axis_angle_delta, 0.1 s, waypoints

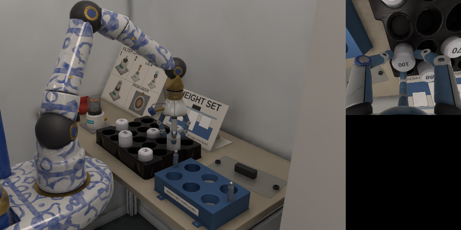R 477 -30 98, 0 0 -100, 67 75 0, 49, tips 0 -32 146, 28 16 146, -28 16 146. Base. Camera -319 -881 673, 63 68 -39, 74 -68 2

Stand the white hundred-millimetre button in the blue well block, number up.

position: 0.0 0.0 0.0; rotation: -0.60 0.11 0.80 0.2; gripper: 2.9; thumb: 0.0 1.4 -0.4; index: -1.8 -1.0 -0.6; middle: 1.7 -0.9 -0.6
base: 0.0 0.0 0.0
